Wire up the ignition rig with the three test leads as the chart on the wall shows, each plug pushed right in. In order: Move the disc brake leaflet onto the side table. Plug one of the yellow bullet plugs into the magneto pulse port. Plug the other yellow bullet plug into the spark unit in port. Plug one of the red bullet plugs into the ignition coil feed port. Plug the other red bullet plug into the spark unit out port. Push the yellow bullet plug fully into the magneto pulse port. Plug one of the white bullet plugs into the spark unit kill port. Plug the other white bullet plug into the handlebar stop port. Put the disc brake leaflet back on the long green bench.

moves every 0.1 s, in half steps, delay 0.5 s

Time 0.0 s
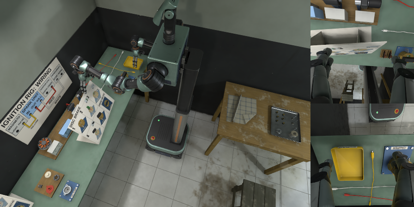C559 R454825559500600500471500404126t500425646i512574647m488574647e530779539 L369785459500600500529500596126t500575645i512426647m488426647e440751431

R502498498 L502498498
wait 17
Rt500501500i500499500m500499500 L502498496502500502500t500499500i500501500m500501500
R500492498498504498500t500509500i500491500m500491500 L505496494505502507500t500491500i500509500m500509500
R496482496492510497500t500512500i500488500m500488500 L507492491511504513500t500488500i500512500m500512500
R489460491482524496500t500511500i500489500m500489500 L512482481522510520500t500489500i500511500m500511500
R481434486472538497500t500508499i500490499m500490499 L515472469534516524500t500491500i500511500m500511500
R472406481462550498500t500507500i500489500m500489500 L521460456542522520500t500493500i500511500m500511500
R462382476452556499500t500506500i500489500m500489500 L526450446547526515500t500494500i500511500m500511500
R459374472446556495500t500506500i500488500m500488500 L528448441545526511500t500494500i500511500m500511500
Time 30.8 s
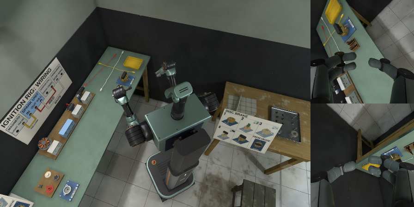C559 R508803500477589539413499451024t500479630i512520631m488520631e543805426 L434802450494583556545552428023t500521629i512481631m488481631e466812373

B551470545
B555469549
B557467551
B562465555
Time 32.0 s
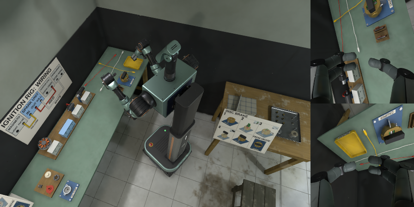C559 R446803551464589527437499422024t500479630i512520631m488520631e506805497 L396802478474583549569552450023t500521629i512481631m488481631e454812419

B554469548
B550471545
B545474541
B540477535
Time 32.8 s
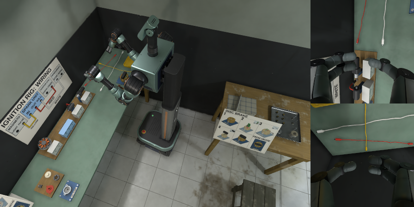C559 R384804573458589515464499407024t500479630i512520631m488520631e461805537 L359803488460583539581552473023t500521629i512481631m488481631e435812448

B509494508
hold
hold
hold
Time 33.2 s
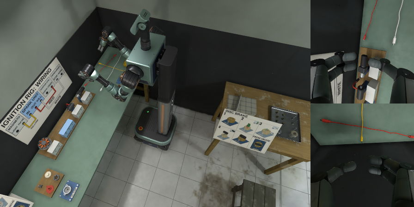C559 R368803575457589512472499404024t500479630i512520631m488520631e448805546 L350802488457583536583552480023t500521629i512481631m488481631e428812454

hold
hold
R496512504498500496500
R494524503497500490500
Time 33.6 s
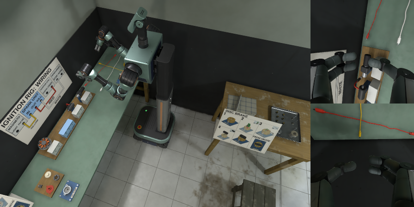C559 R365803576456589511473499404024t500479630i512520631m488520631e445805547 L348802488456583535583552481023t500521629i512481631m488481631e427812456

R489544505496500481500
R483564508493500473500
R475582514491502467500
R470594515490502463500
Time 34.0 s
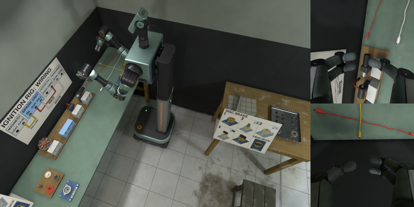C559 R365804576457589511473499404024t500479630i512520631m488520631e445804548 L348802488456583535583552481023t500521629i512481631m488481631e427812455

R472600515491500467500
R475600514493500473500
R481592508496500481500
R485576507499500492500
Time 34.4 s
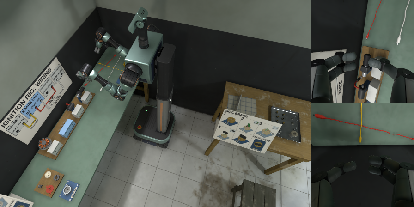C559 R362815577471596507473499404024t500479630i512520631m488520631e441801553 L348802488456583535583552481023t500521629i512481631m488481631e427812455

R492556503
R494534501
R498514500500500502500
hold
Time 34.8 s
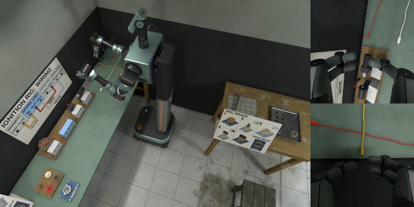C559 R356836580494600501472500404024t500479630i512520631m488520631e434794559 L348803488456583535583552481023t500521629i512481631m488481631e427812456

R502498498
hold
hold
hold
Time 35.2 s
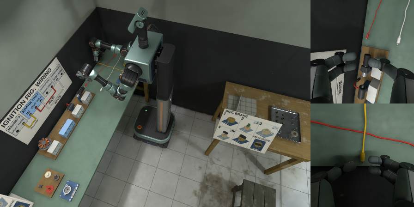C559 R354847581497600501472500404024t500479630i512520631m488520631e433793560 L348802488456583535583552481023t500521629i512481631m488481631e427812456

R502508500
R502520498
R502536498
R502544498
R504544498
R502532498500502500500
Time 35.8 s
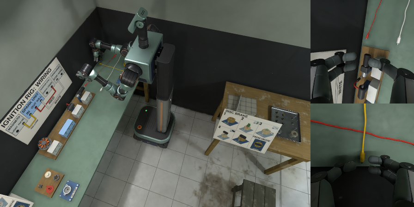C559 R354847581496600501472500404024t500479630i512520631m488520631e433793560 L348802488456583535583552481023t500521629i512481631m488481631e427812455

R502520498
R502508500500500500500
hold
hold
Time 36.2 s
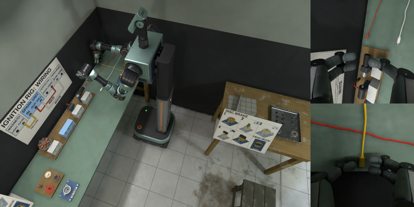C559 R354856581497600501472500404024t500479630i512520631m488520631e433793560 L348802488456583535583552481023t500521629i512481631m488481631e427812455

Rt500505500i500496500m500495500
Rt500506500i500495500
R504500500m500494500
Rt500504500i500495500m500494500
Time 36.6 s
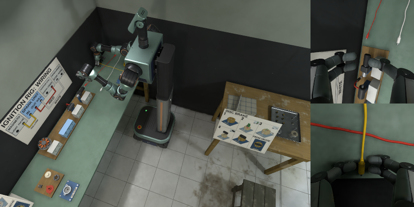C559 R354860580497600501471500404023t500479630i512519631m488520631e433792560 L348802488456583535583552481023t500521629i512481631m488481631e427812455

Ri500495500m500495500
Rt500502500m500495500
Rt500498500i500495501m500500499
Rt500501499i500499500m500498499
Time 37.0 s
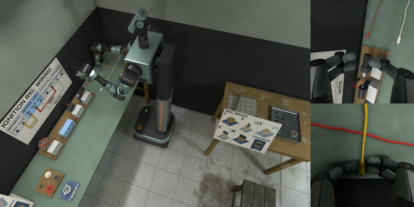C559 R354860581497600501471500404014t500484630i512515630m488515631e433792560 L348802488456583535583552481023t500521629i512481631m488481631e427812455

Rt500505497i500496498m500495497
Rt500510494i500494496m500491496
Rt500512493i500492495m500490494
Ri500492496m500490495
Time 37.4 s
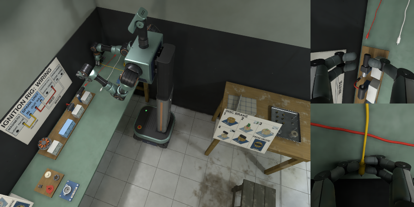C559 R354860581497600501471500404009t500486630i512511631m488511631e433792560 L348802488456583535583552481023t500521629i512481631m488481631e427812455

R504498500
hold
Ri500492496
hold
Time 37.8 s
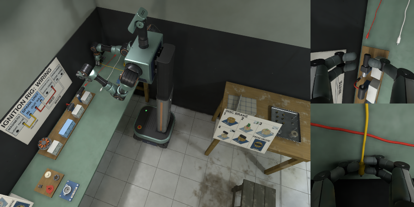C559 R354860581497600501471500404006t500487628i512510630m488510630e433792560 L348802488456583535583552481023t500521629i512481631m488481631e427812455

R502496498
R504492498
R504482498500500502500
R506460497502500504500
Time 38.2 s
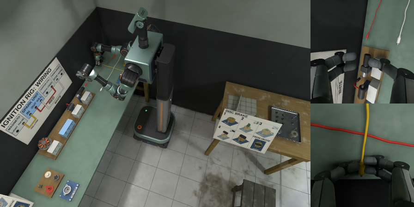C559 R354860581497600501471500404006t500487628i512510630m488510630e433792560 L348802488456583535583552481023t500521629i512481631m488481631e427812455

R508438497503500508500
R515414493503500514500
R517398492504500519500
R517392490502500522500
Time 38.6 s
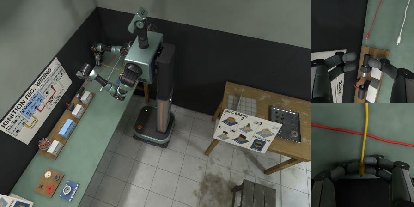C559 R355859581497600501471500404006t500487629i512510630m488510630e434793560 L348802488456583535583552481023t500521629i512481631m488481631e427812455

R515396489502500524500
R515396491501498526500
R515396491499498528500
R515398489499500528500
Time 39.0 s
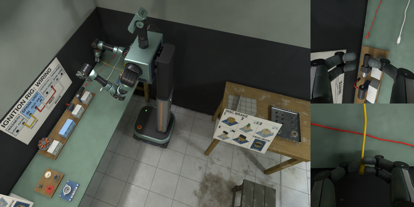C559 R357839579485599503471499404005t500487629i512509629m488510630e440800556 L348802488456583535583552481023t500521629i512481631m488481631e427812455

R513396489499500528500
R513402489499500526500
R513410491500500524500
R511430493500498518500
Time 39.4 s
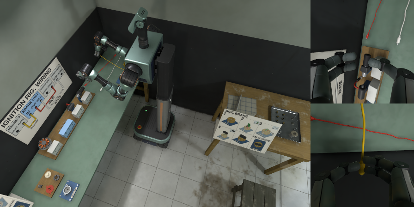C559 R359821578468595503473494404005t500487629i512509629m488510630e444803554 L348802488456583535583552481023t500521629i512481631m488481631e427812455

R506454497499498512500
R504476498
hold
hold
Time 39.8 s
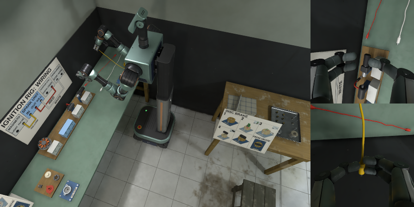C559 R361800576451587503474489404005t500487629i512509629m488510630e445804554 L348802488456583535583552481023t500521629i512481631m488481631e427812455

hold
B500503500
B499513500
B498528499
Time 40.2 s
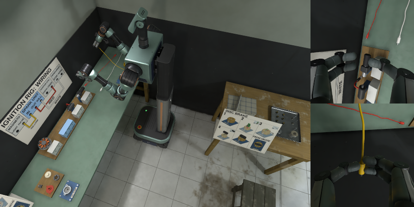C559 R362794575446584503476487404005t500487629i512509629m488510630e444803555 L348802488456583535583552481023t500521629i512481631m488481631e427812455

B497543498
B497553498
B496560498
B496563498
B496560498
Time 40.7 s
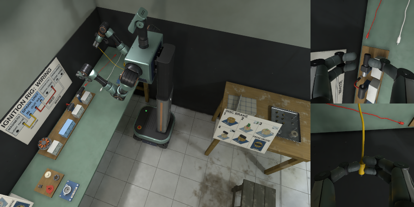C559 R361795574446584502476487404005t500487629i512509629m488510630e443803550 L348802487456583534583552481023t500521629i512481631m488481631e426812450

B497555498
B497546498
B498532498
B499518499
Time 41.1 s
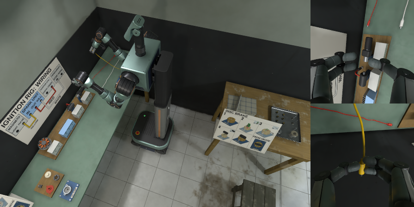C559 R356794550446584503475487404005t500487629i512509629m488510630e437803526 L342803463457583535583552481023t500521629i512481631m488481631e419812428

B498507500
B494507500
B487515500
B480525500
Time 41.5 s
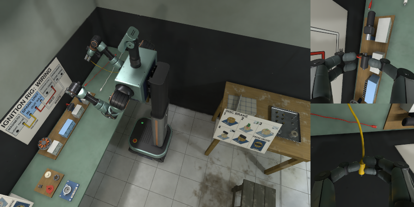C559 R350794530446584504474488404005t500487629i512509629m488510630e432803508 L336803443457583536583552480023t500521629i512481631m488481631e414812409

B473534500
B468541500
B463547500
B460550500
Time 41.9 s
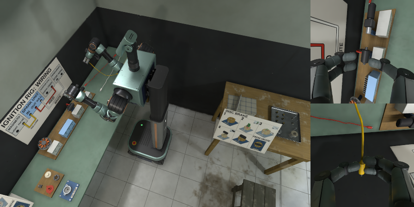C559 R351795528446584503474487404005t500487629i512509629m488510630e433803503 L336802441457583535583552480023t500521629i512481631m488481631e415812405

B458553500
B457555500
B458554500
B458554500
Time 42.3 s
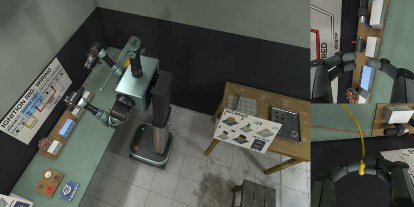C559 R357794508446584503474487404005t500487629i512509629m488510630e440803484 L342802421457583535583552480023t500521629i512481631m488481631e422812385

B461550500
B463546500
B467541500
B474533500
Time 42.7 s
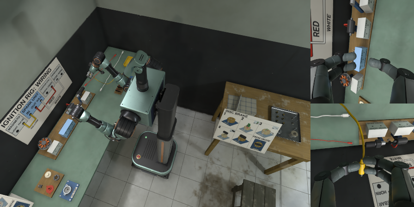C559 R367794482446584503474487404005t500487629i512509629m488510630e450803456 L352802395457583535583552480023t500521629i512481631m488481631e431812358

B480526499
B487517500
B493509500
B499505500
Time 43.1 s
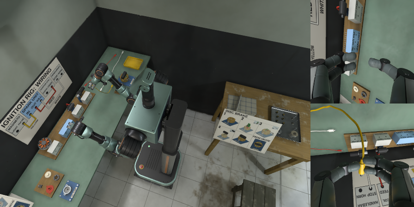C559 R376794454446584504474487404005t500487629i512509630m488510630e458803433 L361802367457583536583552480023t500521629i512481631m488481631e439812334

B503511500
B506522500
B509533500
B511542500
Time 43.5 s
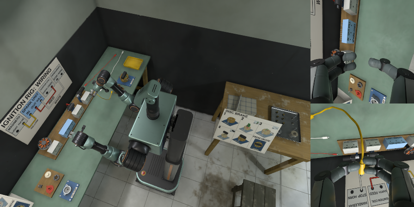C559 R379794445446584504474487404005t500487629i512509630m488510630e461803423 L364802358457583536583552480023t500521629i512481631m488481631e443812325

B514552500
B515557499
B517563499
B517566499
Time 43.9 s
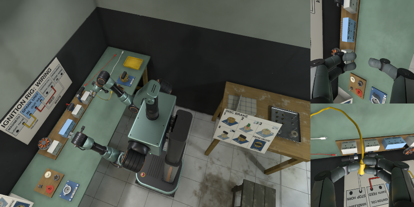C559 R375795440446584503474487404005t500487629i512509630m488510630e457803417 L360802353457583535583552480023t500521629i512481631m488481631e438812318

B518568500
B518567500
B518566500
B516562500
